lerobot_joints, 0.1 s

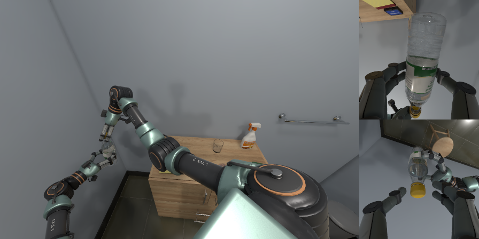R joints 62 -7 60 -154 104 39, 701 -60 1232, 20 50 -84, -92 39 2, 53, tips 0 -35 146, 12 35 147, -12 35 146. L joints 34 -8 55 -102 56 0, 703 -40 1111, 48 -87 -8, 88 48 3, 49, tips 0 36 146, 12 -30 146, -12 -31 146. Torso joints 867. Camera 124 -57 1645, 62 -53 -58, -65 -76 0
{"right_j1.pos": 61.9, "right_j2.pos": -6.8, "right_j3.pos": 59.5, "right_j4.pos": -153.6, "right_j5.pos": 103.9, "right_j6.pos": 39.3, "right_grip.pos": 42, "right_thumb_x.pos": 0.0, "right_thumb_y.pos": -35.3, "right_thumb_z.pos": 145.9, "right_index_x.pos": 11.5, "right_index_y.pos": 34.6, "right_index_z.pos": 146.9, "right_middle_x.pos": -11.5, "right_middle_y.pos": 34.8, "right_middle_z.pos": 146.4, "left_j1.pos": 33.9, "left_j2.pos": -8.0, "left_j3.pos": 54.7, "left_j4.pos": -101.6, "left_j5.pos": 56.4, "left_j6.pos": 0.0, "left_grip.pos": 39, "left_thumb_x.pos": 0.0, "left_thumb_y.pos": 36.3, "left_thumb_z.pos": 145.7, "left_index_x.pos": 11.5, "left_index_y.pos": -29.5, "left_index_z.pos": 145.6, "left_middle_x.pos": -11.5, "left_middle_y.pos": -31.0, "left_middle_z.pos": 145.7, "t1.pos": 866.7}

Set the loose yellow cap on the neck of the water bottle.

{"right_j1.pos": 62.2, "right_j2.pos": -6.7, "right_j3.pos": 59.2, "right_j4.pos": -153.5, "right_j5.pos": 104.1, "right_j6.pos": 37.3, "right_grip.pos": 42, "right_thumb_x.pos": 0.0, "right_thumb_y.pos": -34.8, "right_thumb_z.pos": 145.9, "right_index_x.pos": 11.5, "right_index_y.pos": 34.5, "right_index_z.pos": 147.0, "right_middle_x.pos": -11.5, "right_middle_y.pos": 35.3, "right_middle_z.pos": 146.9, "left_j1.pos": 33.9, "left_j2.pos": -8.7, "left_j3.pos": 52.2, "left_j4.pos": -96.5, "left_j5.pos": 55.9, "left_j6.pos": -1.3, "left_grip.pos": 28, "left_thumb_x.pos": 0.0, "left_thumb_y.pos": 11.6, "left_thumb_z.pos": 139.5, "left_index_x.pos": 11.5, "left_index_y.pos": -10.5, "left_index_z.pos": 140.5, "left_middle_x.pos": -11.5, "left_middle_y.pos": -12.8, "left_middle_z.pos": 141.3, "t1.pos": 866.9}
